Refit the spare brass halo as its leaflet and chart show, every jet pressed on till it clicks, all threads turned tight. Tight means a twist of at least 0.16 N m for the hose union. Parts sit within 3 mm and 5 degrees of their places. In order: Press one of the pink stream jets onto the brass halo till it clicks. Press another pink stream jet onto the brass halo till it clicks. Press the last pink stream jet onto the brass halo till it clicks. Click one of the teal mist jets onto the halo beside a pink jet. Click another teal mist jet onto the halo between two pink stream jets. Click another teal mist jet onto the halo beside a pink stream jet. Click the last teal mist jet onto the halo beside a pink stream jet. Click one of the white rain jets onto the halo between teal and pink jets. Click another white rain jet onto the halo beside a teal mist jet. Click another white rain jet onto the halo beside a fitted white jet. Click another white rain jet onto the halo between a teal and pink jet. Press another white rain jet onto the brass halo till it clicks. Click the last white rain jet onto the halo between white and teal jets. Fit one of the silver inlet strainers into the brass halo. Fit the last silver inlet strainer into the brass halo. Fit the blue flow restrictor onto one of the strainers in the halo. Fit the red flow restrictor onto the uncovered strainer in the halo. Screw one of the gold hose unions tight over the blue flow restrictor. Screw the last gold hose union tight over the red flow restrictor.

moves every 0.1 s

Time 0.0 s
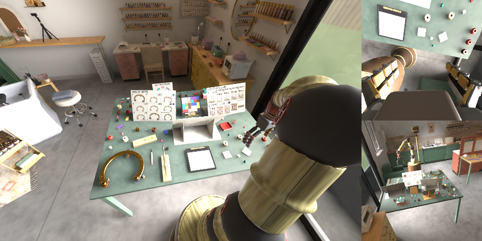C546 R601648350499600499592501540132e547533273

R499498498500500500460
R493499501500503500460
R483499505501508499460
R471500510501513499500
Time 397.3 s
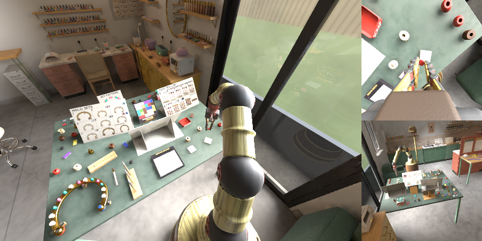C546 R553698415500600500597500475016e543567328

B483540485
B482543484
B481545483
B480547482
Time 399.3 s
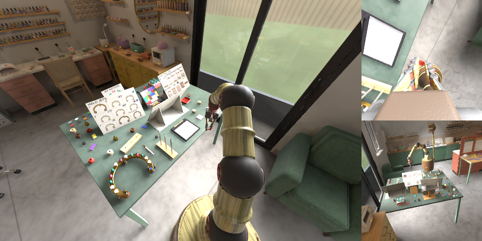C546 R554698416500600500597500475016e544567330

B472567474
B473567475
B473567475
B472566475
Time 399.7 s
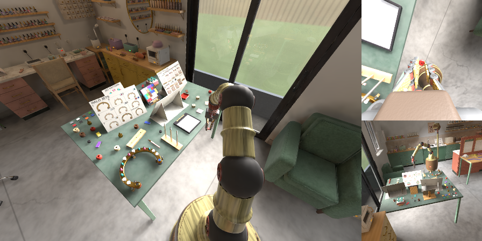C546 R554698416500600500597500475016e544567330

B472565475
B473565475
B474564476
B474562476
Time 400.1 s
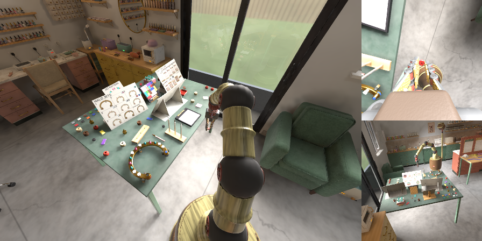C546 R554698416500600500597500475016e544567330

B474561477
B475560477
B476559478
B476557478
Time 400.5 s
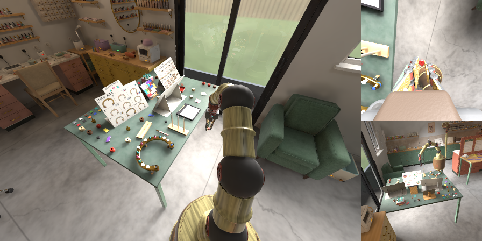C546 R554698416500600500597500475016e544567330

B477555479
B478552480
B478550481
B479549481
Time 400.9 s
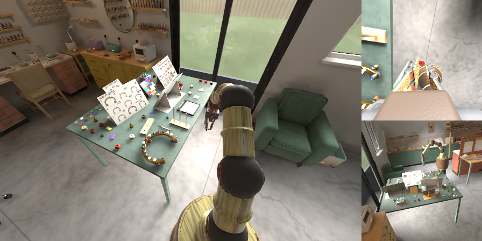C546 R554698416500600500597500475016e545567330

B480547482
B481544483
B482541484
B484539485
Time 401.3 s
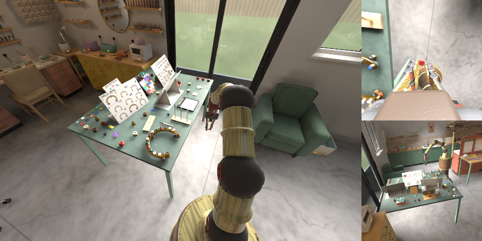C546 R554698416500600500597500475016e545567330

B485536486
B486534487
B487531489
B488528490
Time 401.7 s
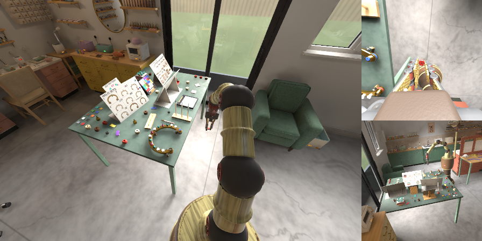C546 R554698416500600500597500475016e545567330

B489524491
B490521491
B492518493
R500498499 B493516494
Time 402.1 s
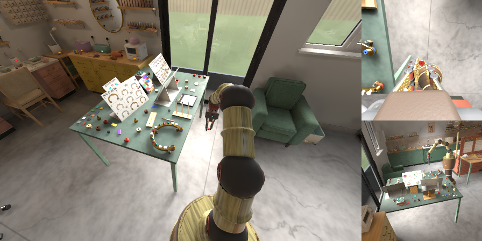C546 R554698416500600500597500475016e545567330

B495513495
B496509496
B498506498
hold
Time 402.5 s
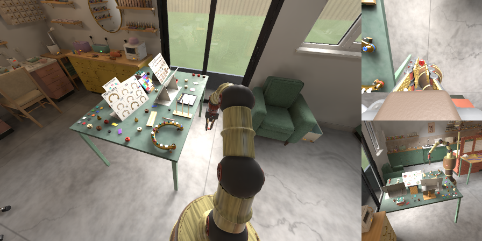C546 R554697416500600500597500475016e545567330

B501503498
B503506495
B506512492
B509519488
